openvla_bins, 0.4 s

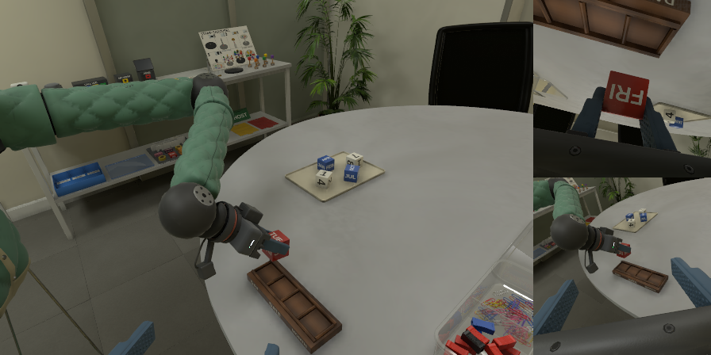R -55 152 276, 24 -25 94, 97 5 -24, 110. L 17 129 628, 68 37 64, -54 -34 77, 39. Base. Camera 535, -7 -86 -51

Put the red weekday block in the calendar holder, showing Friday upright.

128 128 128 128 128 128 255 117 136 127 146 130 113 0 128 128 128
